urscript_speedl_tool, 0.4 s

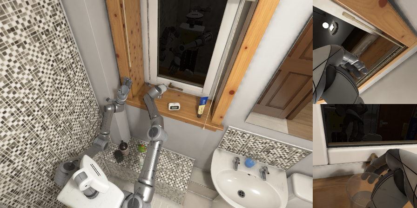R 27 1011 1086, -22 85 49, 79 -14 59, 64, tips 12 10 134, 25 89 135, 7 91 135, -12 87 131. L -216 744 860, 14 -89 -44, -46 33 -82, 73, tips 11 -7 134, 24 -96 136, 6 -96 135, -11 -96 131. Camera 2241, 0 74 68, 100 -1 0

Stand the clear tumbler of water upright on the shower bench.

speedl(in_tool([-0.006, -0.002, -0.003, 0.00, 0.00, 0.00]), a=5) # right
rq_move(135) # right
set_thumb([0.002, 0.013, -0.003]) # right
set_index([-0.001, -0.006, 0.000]) # right
set_middle([0.000, -0.002, 0.000]) # right
set_ring([0.002, 0.000, 0.001]) # right
speedl(in_tool([-0.003, -0.004, 0.001, 0.00, 0.00, 0.00]), a=5) # left
rq_move(75) # left
set_thumb([0.000, 0.000, 0.000]) # left
set_index([0.000, 0.000, 0.000]) # left
set_middle([0.000, 0.000, 0.000]) # left
set_ring([0.000, 0.000, 0.000]) # left
